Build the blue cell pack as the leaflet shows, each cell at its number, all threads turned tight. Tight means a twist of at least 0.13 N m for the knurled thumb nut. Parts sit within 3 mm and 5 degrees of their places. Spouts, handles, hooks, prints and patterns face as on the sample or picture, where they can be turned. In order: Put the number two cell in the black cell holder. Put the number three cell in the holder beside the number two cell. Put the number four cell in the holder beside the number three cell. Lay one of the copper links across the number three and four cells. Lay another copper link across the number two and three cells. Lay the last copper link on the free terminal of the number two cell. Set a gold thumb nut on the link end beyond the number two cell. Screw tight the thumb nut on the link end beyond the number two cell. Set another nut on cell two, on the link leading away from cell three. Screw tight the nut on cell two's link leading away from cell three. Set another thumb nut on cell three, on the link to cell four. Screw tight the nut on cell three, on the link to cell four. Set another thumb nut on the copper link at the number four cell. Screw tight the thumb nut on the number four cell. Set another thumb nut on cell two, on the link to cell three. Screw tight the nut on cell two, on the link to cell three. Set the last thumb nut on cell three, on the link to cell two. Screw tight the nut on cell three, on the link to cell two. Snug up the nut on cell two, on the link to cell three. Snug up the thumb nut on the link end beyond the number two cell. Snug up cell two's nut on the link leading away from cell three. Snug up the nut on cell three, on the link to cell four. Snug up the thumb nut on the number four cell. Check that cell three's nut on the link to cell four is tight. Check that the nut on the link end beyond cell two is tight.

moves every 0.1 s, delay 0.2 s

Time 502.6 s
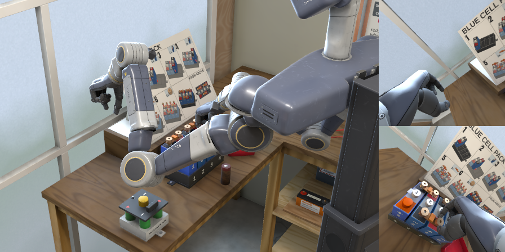C531 R520735621500600500420500560006t511532624i519561625m507545570r490542562l479541556e609724605 L447690584500600500579501438014t515474625i515433625m506456574r490460566l478461559e477696515

Rt503496500i498503500
Rt501495500i499504500
Rt498496500i502503499
Rt491499500i507500500
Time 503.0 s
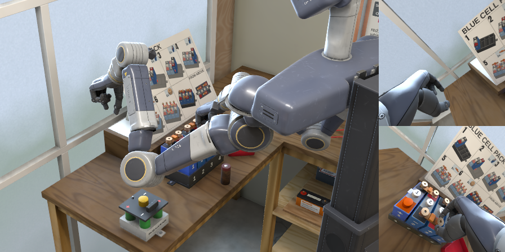C531 R520735620500600500420500560010t516529624i515564625m507545570r490542562l479541556e609724605 L447690584500600500579501438014t515474625i515433625m506456574r490460566l478461559e477696515

Rt486503500i512496500
Rt486507500i513493500
Rt493508500i508492499
Rt502510499i500491498
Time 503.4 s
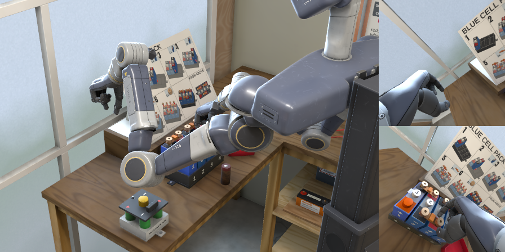C531 R520735620500600500420500560011t506528624i525563625m507545570r490542562l479541556e609724605 L447690584500600500579501438014t515474625i515433625m506456574r490460566l478461559e477696515

Rt509512499i494487497
Rt510512498i492485496
Rt510507499i495491497
Rt510506499i495491496
